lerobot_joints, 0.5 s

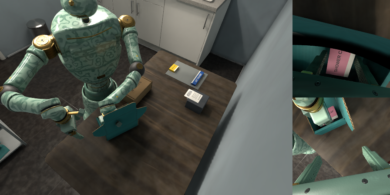R joints 88 50 -63 95 132 -117 3, 546 -248 185, 0 26 -97, 98 -17 -4, 96. L joints 80 -9 -80 58 98 -108 100, 525 -88 20, 0 0 -100, 1 -100 0, 66. Torso joints 231. Base. Camera 1039 -198 945, -51 34 -79, 51 86 4
{"right_j1.pos": 87.8, "right_j2.pos": 50.0, "right_j3.pos": -63.4, "right_j4.pos": 94.7, "right_j5.pos": 131.6, "right_j6.pos": -117.0, "right_j7.pos": 2.7, "right_grip.pos": 88, "left_j1.pos": 80.0, "left_j2.pos": -9.0, "left_j3.pos": -80.2, "left_j4.pos": 58.3, "left_j5.pos": 98.3, "left_j6.pos": -107.7, "left_j7.pos": 100.4, "left_grip.pos": 60, "t1.pos": 231.2, "forward.pos": 0.0, "left.pos": 0.0, "turn_left.pos": 0.0}

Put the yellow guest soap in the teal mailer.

{"right_j1.pos": 87.8, "right_j2.pos": 50.0, "right_j3.pos": -63.4, "right_j4.pos": 94.8, "right_j5.pos": 131.6, "right_j6.pos": -117.0, "right_j7.pos": 2.7, "right_grip.pos": 88, "left_j1.pos": 83.1, "left_j2.pos": -7.8, "left_j3.pos": -79.3, "left_j4.pos": 62.3, "left_j5.pos": 103.2, "left_j6.pos": -112.3, "left_j7.pos": 104.9, "left_grip.pos": 60, "t1.pos": 231.2, "forward.pos": 0.1, "left.pos": 0.1, "turn_left.pos": 0.0}
